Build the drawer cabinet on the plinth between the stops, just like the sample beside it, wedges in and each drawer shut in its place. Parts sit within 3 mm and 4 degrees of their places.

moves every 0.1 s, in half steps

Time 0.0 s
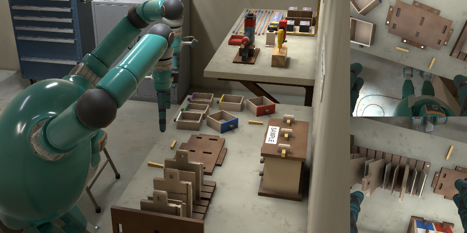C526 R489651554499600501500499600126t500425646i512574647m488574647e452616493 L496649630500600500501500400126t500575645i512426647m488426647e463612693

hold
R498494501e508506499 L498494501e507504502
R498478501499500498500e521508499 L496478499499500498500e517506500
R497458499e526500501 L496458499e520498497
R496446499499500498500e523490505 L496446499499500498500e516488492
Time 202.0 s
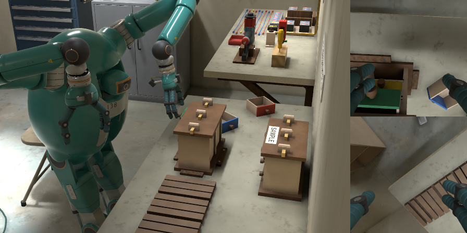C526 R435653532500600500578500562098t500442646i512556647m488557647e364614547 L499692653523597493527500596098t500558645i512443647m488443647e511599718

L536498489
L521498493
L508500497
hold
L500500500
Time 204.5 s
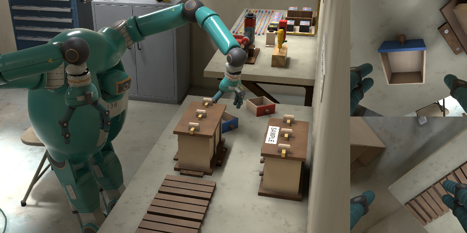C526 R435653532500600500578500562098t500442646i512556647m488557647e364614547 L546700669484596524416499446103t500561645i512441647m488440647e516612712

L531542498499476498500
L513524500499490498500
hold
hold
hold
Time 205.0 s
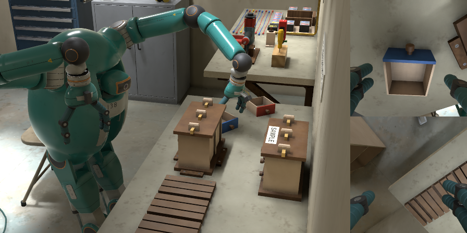C526 R435653532501600500578499562098t500442646i512556647m488557647e364614547 L549704669483596522420500440103t500561645i512441647m488440647e517617710

L498518501
L498536501502502499500
L498544501
L498538501t500494500i500503500m500503500
L498526501t500486500i500511500m500511500
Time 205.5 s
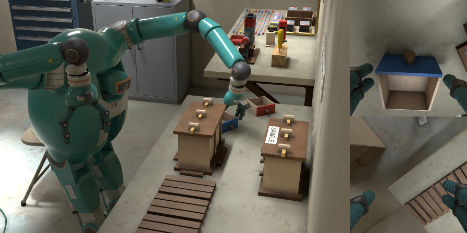C526 R435653532500600500578500562098t500442646i512556647m488557647e364614547 L548713669484596523419500441098t500557646i512442647m488442647e518622708

L500512500i500511500
L500504500i500511500m500511500
Lt500502501i500503500m500502500
Lt500489501i500512500m500511500
Lt500475498i500520499m500520499
Lt500469497i500522499m500522499
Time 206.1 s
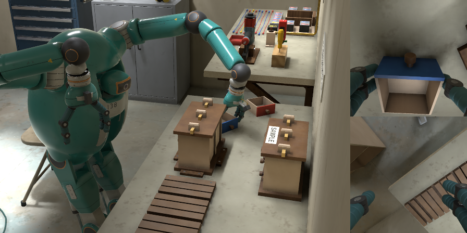C526 R435653532500600500578500562098t500442646i512556647m488557647e364614547 L548714669484596523419500441084t500552646i512450647m488450647e518623708

Lt500467495i500527497m500526497
Lt500466494m500527497
hold
L500496500
L492478503500504500500
L481458511500512500500
L456446524500530500500e487432536
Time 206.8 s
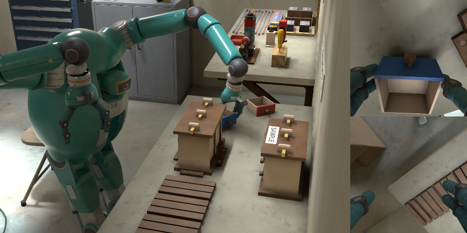C526 R435653532500600500578499562098t500442646i512556647m488557647e364614547 L545708671485596524415500447082t500550646i512451646m488451647e518619711

L431440537500546500500e480418552
L415434547502556499500e473416563
L408428545502564499500e468422565
L400432529501570502500e465432551
L396432505501574502500
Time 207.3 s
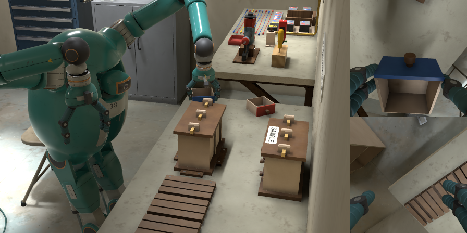C526 R435653532501600500578499562098t500442646i512556647m488557647e364615547 L521690680502596527400501503082t500550646i512451646m488451647e510597726

L396436477503576501500
L399442455503576501500
L404448434503574503500e469460447
L411456421503572503500
L417460415501568502500
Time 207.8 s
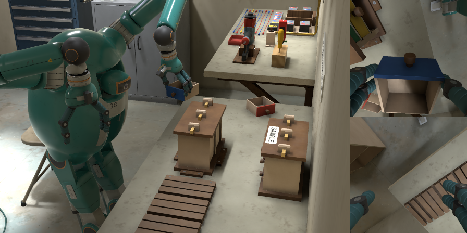C526 R435653532500600500578500562098t500442646i512556647m488557647e364614547 L495675664519596521426500567082t500550646i512451646m488451647e501585718

L418464412501566502500
L419466410501568502500e466484427
L420474407499568503500e463490426
L428492405498570501500e471506423
L439516405498570501500e478522421
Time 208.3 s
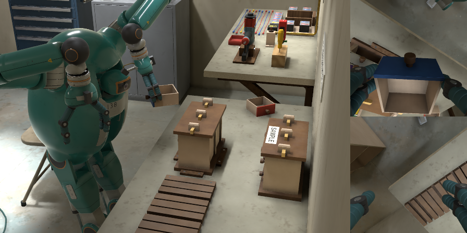C526 R435653532500600500578500562098t500442646i512556647m488557647e364614547 L475670638528596505482500598082t500550646i512451646m488451647e492583697

L461550414501562502500e490538423
L483580428500550500500
L506604445498536501500
L519612459498526501500
L525612468498520501500e515568459
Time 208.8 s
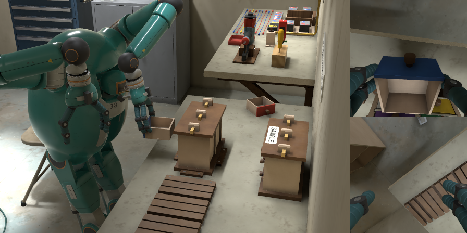C526 R435653532500600500578500562098t500442646i512556647m488557647e364615547 L474694621527596495521499598082t500550646i512451646m488451647e493598679

L526602472498518501500e511564464
L528574477498512501500e512550479
L529544486
L519518493499502498500
L506506500
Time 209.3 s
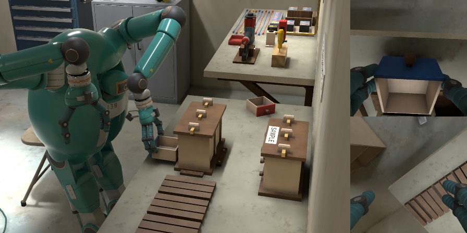C526 R435653532500600500578500562098t500442646i512556647m488557647e364615547 L479709617526596493528500596082t500550646i512451646m488451647e496610673

hold
hold
L504504499498498501500
L509506497
L513504495
